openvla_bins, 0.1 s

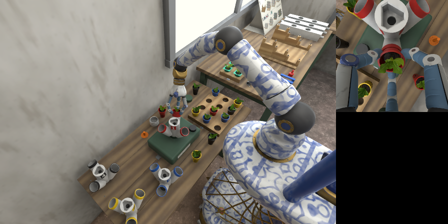R 47 -5 1044, -6 94 34, -76 -27 60, 39, tips 0 -28 147, 23 14 146, -24 14 146. Base. Camera 980, -3 -64 -77

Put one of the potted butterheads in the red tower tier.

129 128 128 126 128 128 43 128 126 128 131 129 129 125 129 129 128 128 128
